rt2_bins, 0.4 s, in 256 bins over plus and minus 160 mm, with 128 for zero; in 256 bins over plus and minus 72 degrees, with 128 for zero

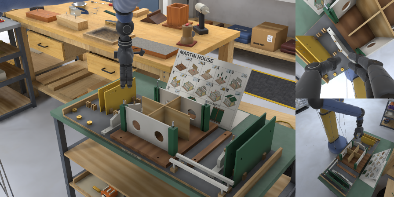R 740 -208 234, -1 6 -100, -59 -80 -4, 18, tips 0 -21 177, 15 19 179, -15 20 179. Base. Camera -175 -1377 968, 58 65 -49, 73 -68 -3

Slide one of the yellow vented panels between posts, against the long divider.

0 141 173 113 132 125 157 225 128 128 128 128 128 128 128 128 128 128 128 128
